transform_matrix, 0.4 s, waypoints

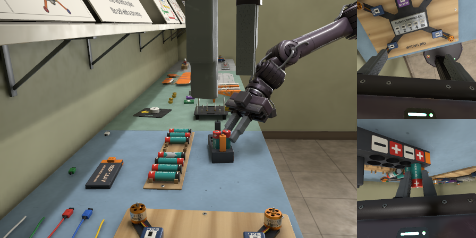R 516 -44 59, 31 70 -64, -92 40 0, 20. L 378 389 289, 0 0 -100, 0 -100 0, 110. Base. Camera 286 672 333, 44 -85 -29, -89 -45 -4
right matrix: -0.257 -0.916 0.309 0.516 -0.591 0.402 0.699 -0.044 -0.765 -0.003 -0.644 0.059; gripper: 0.020
left matrix: 1.000 -0.001 -0.003 0.378 -0.001 -1.000 -0.002 0.389 -0.003 0.002 -1.000 0.289; gripper: 0.110
base: 0.000 0.000 0.000

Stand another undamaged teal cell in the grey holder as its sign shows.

right matrix: -0.257 -0.915 0.310 0.516 -0.590 0.403 0.699 -0.044 -0.765 -0.003 -0.644 0.059; gripper: 0.035
left matrix: 1.000 0.000 -0.001 0.378 0.000 -1.000 -0.001 0.388 -0.001 0.001 -1.000 0.289
